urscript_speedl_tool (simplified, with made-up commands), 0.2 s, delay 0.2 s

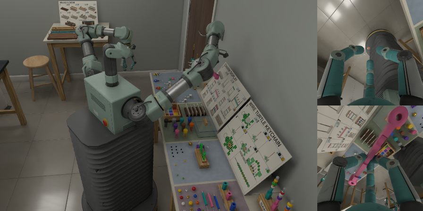R 314 709 1300, 0 100 0, -94 0 -34, 4, tips 0 -17 146, 6 4 146, -5 4 146. L -189 832 1511, 0 100 0, 100 0 0, 32, tips 0 24 146, 21 -12 147, -21 -12 147. Base. Camera 1867, 2 61 80, 100 -3 0

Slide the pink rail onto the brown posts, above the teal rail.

right: speedl(in_tool([0.001, 0.001, -0.002, 0.00, 0.00, 0.00]), a=5)
right: rq_move(246)
right: set_thumb([0.000, 0.000, 0.000])
right: set_index([0.000, 0.000, 0.000])
right: set_middle([0.000, 0.000, 0.000])
left: speedl(in_tool([-0.001, -0.001, -0.001, 0.00, 0.00, 0.00]), a=5)
left: rq_move(197)
left: set_thumb([0.000, 0.000, 0.000])
left: set_index([0.000, 0.000, 0.000])
left: set_middle([0.000, 0.000, 0.000])
set_base([0.137, 0.180, -0.12])
